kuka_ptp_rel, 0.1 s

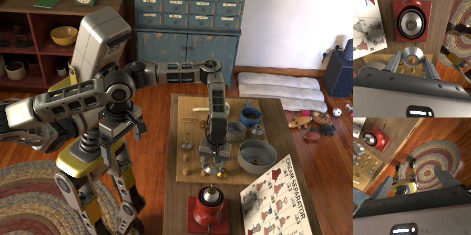R joints 158 36 -122 90 -39 105 -134, 354 -192 1330, 0 0 -100, 0 -100 0, 110. L joints 98 37 -102 95 -84 83 -13, 469 160 1005, 0 0 -100, -94 -35 0, 56. Torso joints 466. Base. Camera 840 -676 2036, -41 63 -66, 82 57 4

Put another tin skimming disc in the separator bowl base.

L: PTP_REL {A1 -0.24, A2 -3.35, A3 0.57, A4 -3.97, A5 0.50, A6 0.53, A7 -0.58}
L: GRIP(54.0)
